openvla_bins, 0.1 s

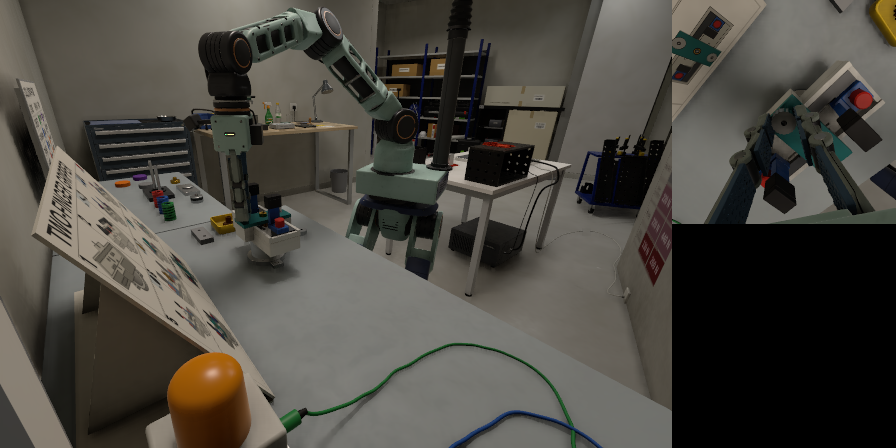R -192 -34 647, -1 92 39, -12 -38 91, 27. Base. Camera 349, 1 -92 -38

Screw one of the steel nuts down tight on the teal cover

128 128 128 127 167 144 0 128 128 128
